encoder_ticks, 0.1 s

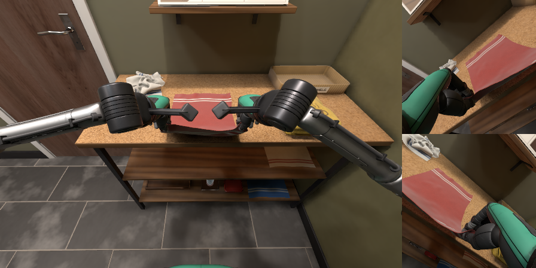R joints 52 44 -46 130 26 -91 55, 497 -117 921, 16 0 -99, 99 5 16, 0, tips 15 41 124, 21 51 126, 2 47 125, -13 47 122, -28 49 109. L joints 80 52 -75 130 35 -83 73, 495 101 921, 17 -1 -98, -98 5 -17, 0, tips 14 -42 124, 21 -50 126, 3 -49 125, -13 -47 122, -28 -49 109. Torso joints 209. Base. Head 0 38. Camera 158 0 1256, 68 0 -74, 0 -100 0
2635,2544,1525,3527,2342,1010,2678,0,15,41,124,21,51,126,2,47,125,-13,47,122,-28,49,109,2953,2635,1190,3526,2443,1109,2883,0,14,-42,124,21,-50,126,3,-49,125,-13,-47,122,-28,-49,109,209,0,0,2048,2048,2479

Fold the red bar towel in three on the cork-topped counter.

2641,2538,1526,3514,2345,1013,2672,0,20,75,107,19,30,115,5,37,120,-13,47,122,-28,50,109,2958,2626,1194,3507,2454,1107,2876,0,19,-74,107,19,-29,115,5,-41,120,-13,-47,122,-28,-50,109,209,0,0,2048,2047,2479
